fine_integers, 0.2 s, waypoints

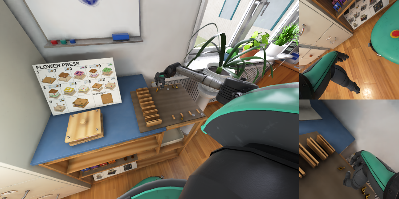R 590 -468 863, -1 -1 -100, 100 -4 -1, 15, tips 17 26 106, 17 69 107, 6 43 75, -10 40 66, -21 40 59. L 50 374 457, -34 19 -92, -94 -2 34, 96, tips 15 12 123, 21 -106 124, 4 -106 125, -13 -107 122, -28 -104 102. Base. Head -33 43. Camera 96 -45 1369, 58 -40 -71, -54 -84 3
59002,-46753,86319,22608,21805,-215,1545,1686,2562,10600,1706,6868,10734,606,4346,7480,-991,4017,6646,-2106,3956,5909,4994,37442,45674,20836,-21218,-5797,9600,1504,1202,12308,2111,-10567,12423,401,-10621,12530,-1255,-10689,12155,-2815,-10437,10222,0,0,0,-5713,7458

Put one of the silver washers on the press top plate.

59386,-50386,84344,22434,21982,-204,1542,1691,2548,10599,1657,6872,10731,602,4279,7439,-998,4041,6619,-2127,3953,5856,4996,37443,45666,20835,-21216,-5800,9600,1502,1196,12309,2112,-10563,12425,401,-10617,12531,-1257,-10692,12153,-2817,-10435,10223,2,-13,2,-5711,7457
